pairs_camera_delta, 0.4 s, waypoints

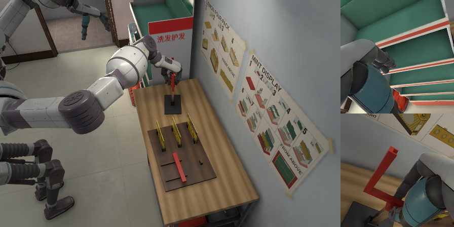R 13 -161 1267, 5 66 75, 99 4 -10, 4, tips 22 41 153, 24 75 155, 9 56 79. L -394 -431 1310, 0 67 74, -77 48 -43, 119, tips 21 14 152, 30 -130 154, 6 -130 154. Base. Camera 1005, 0 -67 -74

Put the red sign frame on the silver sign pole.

R: position x=+0 y=+6 z=+7 grip=-4 thumb thumb_x=+9 thumb_y=+42 thumb_z=-19 index index_x=+8 index_y=-42 index_z=-22 middle middle_x=+0 middle_y=+0 middle_z=+0 | L: position x=+1 y=+0 z=+0 | base forward=+0 left=+0 turn_left=+0.0
